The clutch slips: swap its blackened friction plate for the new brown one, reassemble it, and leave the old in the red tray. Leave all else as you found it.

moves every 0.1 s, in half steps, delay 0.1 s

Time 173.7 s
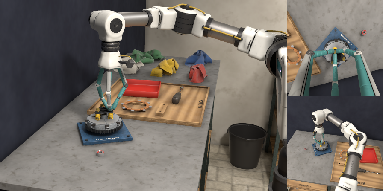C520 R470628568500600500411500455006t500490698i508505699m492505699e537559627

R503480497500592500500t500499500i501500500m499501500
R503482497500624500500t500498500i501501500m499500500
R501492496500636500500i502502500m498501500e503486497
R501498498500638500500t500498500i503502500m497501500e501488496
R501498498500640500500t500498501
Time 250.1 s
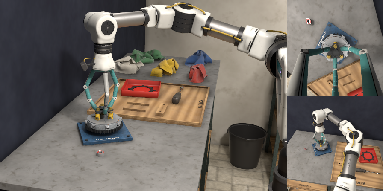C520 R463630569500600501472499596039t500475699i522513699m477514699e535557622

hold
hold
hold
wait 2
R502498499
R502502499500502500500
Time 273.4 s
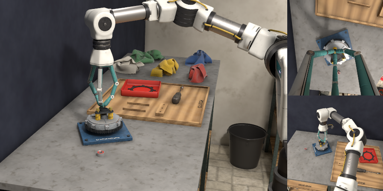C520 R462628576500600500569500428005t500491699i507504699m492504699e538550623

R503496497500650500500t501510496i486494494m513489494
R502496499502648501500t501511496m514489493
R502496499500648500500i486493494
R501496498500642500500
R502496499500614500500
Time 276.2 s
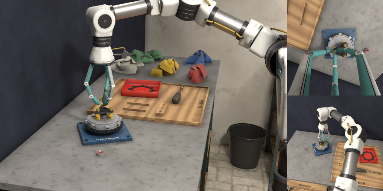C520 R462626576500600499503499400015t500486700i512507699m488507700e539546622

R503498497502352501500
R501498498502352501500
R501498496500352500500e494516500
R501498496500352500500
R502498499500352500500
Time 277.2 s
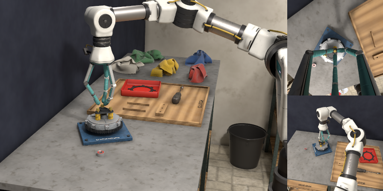C520 R462626576500600500585500552016t500486700i513507699m488507700e537553624

R502496499500352500500
R503498497500352500500
R501500496500352500500
R501500498500352500500
R502498499500352500500
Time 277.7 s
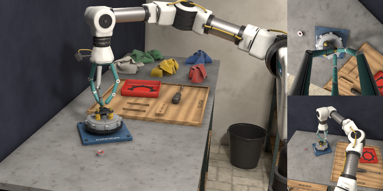C520 R462626576500600500492500600016t500486700i513507699m488507700e537556625

R502496499500352500500
R501496496500352500500e498510499
R501498498500352500500
R503500497500352500500
R503504497500352500500
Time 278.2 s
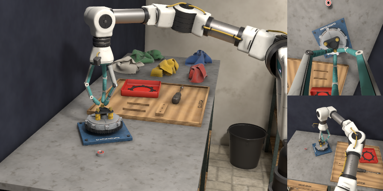C520 R462626576500600500408500538016t500486700i513507699m488507700e536558625

R502510499500366500500
R501508498500410500500
R501504498500456500500
hold
R503498497
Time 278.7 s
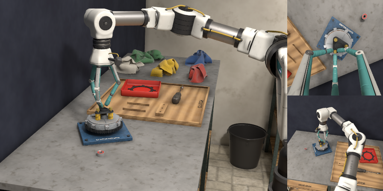C520 R462628576500600500405500467016t500486700i513507699m488507700e536560626

hold
Rt500505500i497498500m504498500
Rt500506500i496498500m505497500
R502500499t500506500i496498500
Rt500501499i496498500m501500499
R501502496500514500500t500502499i499500500m502499499
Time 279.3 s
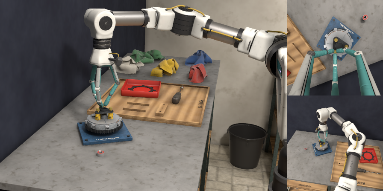C520 R462628576500600500406500467008t500491700i509505700m491505700e536560626

R501500496500558500500t500507498i494496498m508495497e499496496
R501500496500604500500t500511497i489494495m513492495
R501498496500634500500t500511496i488494495m514491495
R501498496500644500500m511492495
R501498498500648500500t500511496i488493495m513491494
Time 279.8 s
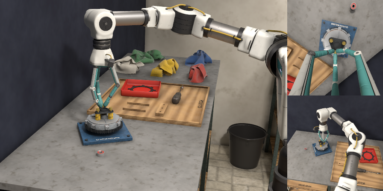C520 R462628576500600500403500525005t500492699i508505699m492505700e536559625

R501498498502648501500t500512495i486492494m515490493
R502498499502648501500t500513495i485492493m516489493e501490496
R502498499500648500500
R502498499500648500500
R502498499500650500500
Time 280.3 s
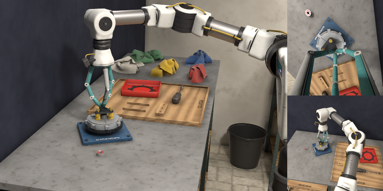C520 R462628575500600500478500598005t500492699i508504699m492505699e536557625

R502498499500650500500e501490496
R502498499500648500500
R502498499500648500500
R502498499500648500500
R502498499502648501500e498488491
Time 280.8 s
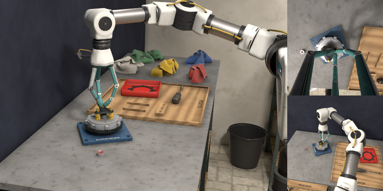C520 R462628575500600500577500563005t500492699i508504699m493505699e537554624

R502498499502648501500
R503498497500648500500i484494494m514489494
R503498497500648500500
R505498497500648500500e502486492
R503498497500648500500
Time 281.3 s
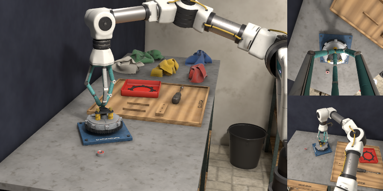C520 R462628576500600500592500460004t500492699i507505699m492504700e538551623

R503498497500650500500i486492494m516490493
R503500497500650500500
R501504498500650500500t500507498i493494497m511496496
R501504498500648500500t500508497i492494496m512495495e501488490
R502504499500648500500t500509497i491493496m513494495
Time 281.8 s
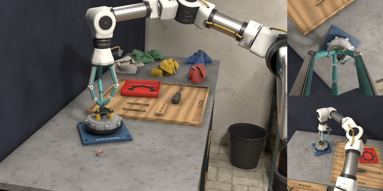C520 R462627575499600500505500400000t500495698i504504698m494502698e539547622

R502504499500638500500i490492495m514493494
R502504499500606500500
R502504499500572500500
R502504499501550498500
R502504499501542498500
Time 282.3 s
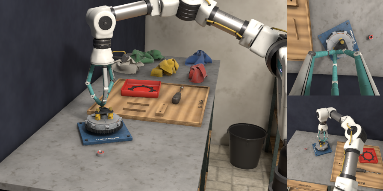C520 R462627576499600500428500431000t500495698i504504698m494502698e539544620

R502504499500540500500m514493494e498498493
R503506497500540500500e503486488
R505506497500538500500e509454463
R502504499500528500500e509454461
hold
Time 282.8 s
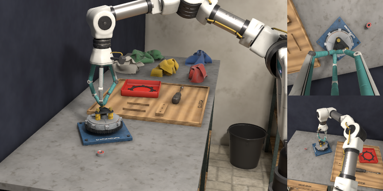C520 R462627576500600500412500452000t500496698i504505698m494502698e541537615

hold
hold
hold
R502500499t500508497i491493496m513494495
R502498499501490498500t500502499i497496498m506498497
R503494497501450498500t500494501i505501501m497503500e490534522
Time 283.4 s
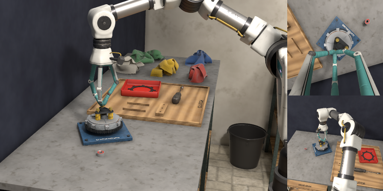C520 R462627576500600500410500456000t500496698i504504698m494502698e541536614

R503490497500406500500t500490502i508503502m493505501
R502490499500372500500e487554538
R502492501500360500500e488548528
R501496498500358500500t500499500e488546521
R501498498500358500500i501500500
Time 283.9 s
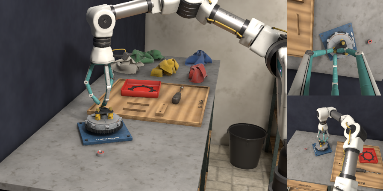C520 R462626576500600500465500406015t500486700i512507699m487507699e539544621

R503498497500356500500
R503498497500356500500
R501498498500356500500
R501498498500356500500
R502498499500356500500
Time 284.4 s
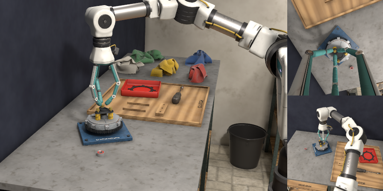C520 R462626576500600500565499424016t500486700i512507699m487507699e538549623

R503498497499356502500
R501498496499356502500e495514503
R503498497500356500500
R501498496502356501500
R501498496500356500500
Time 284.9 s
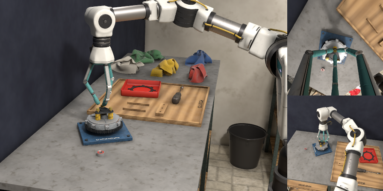C520 R462626576501600500595499530016t500486700i512507699m487507699e537552623

R501498498499356502500
R502498499500356500500
R502498499500356500500
R503498497500356500500e494512498
R502498499500356500500
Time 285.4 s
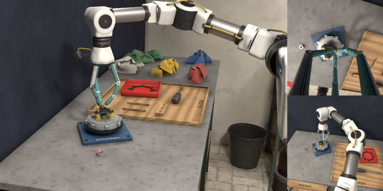C520 R462626576500600500530500595016t500486700i512507699m487507699e537555624

R502498499500356500500
R502498499500358500500
R501500498500358500500
R501502496500356500500
R502506499500364500500
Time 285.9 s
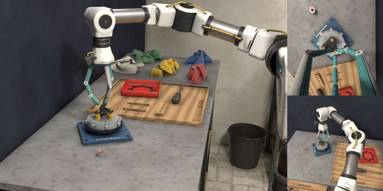C520 R462627576500600500431500572016t500486700i512507699m487507699e536558625

R503508497500404500500
R502504499500450500500
hold
R503496497500496500500
hold
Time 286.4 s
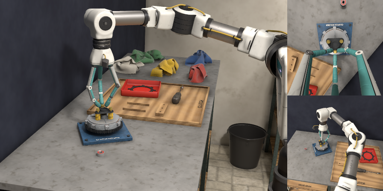C520 R462628576500600500404500527016t500486700i512507699m487507699e536559625

hold
R501500498t500503500i498499500m502499500
R501502498t500505500i496497500m504498500
Rt500505500
R503500497500508500500t500505500i496497500m504498500
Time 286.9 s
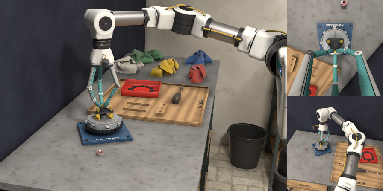C520 R462628576500600500404500527009t500489700i510506700m490506699e536560625

R503498497500548500500t500501500i500500499m504498500e501496498
R502498499500592500500t500505498i494497498m505497498
R501498498500626500500t500509496i488493495m511493495
R501498496502640501500t500512495i484491493m513492493
R501498496502644501500t500512495i483492493m513491493
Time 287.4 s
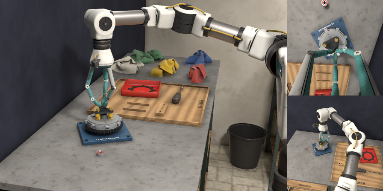C520 R462628575500600500447500585002t500493698i508503698m494505698e536558625

R501498498502644501500e502488494
R502504499500644500500t500505498i490495496m508494496
R502504499500644500500t500506498i489494496m510494496
R502504499500644500500t500508497i487493495m511493495
R502504499500644500500
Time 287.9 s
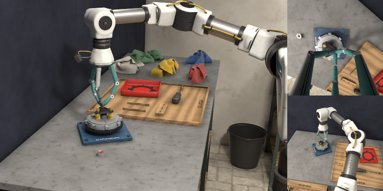C520 R462628576500600500540500592000t500496697i506503698m495504697e537555624

R503504497500644500500
R503504497500644500500e502486494
R503504497501644498500
R503502497501644498500
R503502497501644498500
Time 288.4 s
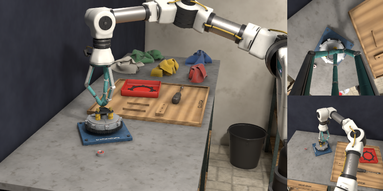C520 R462628576500600500600500509000t500495697i506502698m495503697e537552623

R503502497500644500500
R503502497500644500500
R503502497500644500500
R503502497501644498500
R503502497501644498500e501484488
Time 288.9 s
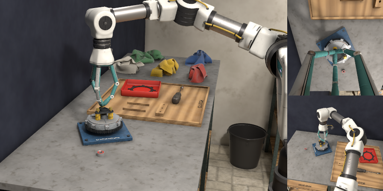C520 R462628576500600500556500417000t500495697i506502698m495503697e538549623

R503502497500644500500
R503502497500644500500
R502502499500644500500
R502502499501638498500t500498501i499500500m500500501
R502502499500610500500t500503499i493496497m506496498
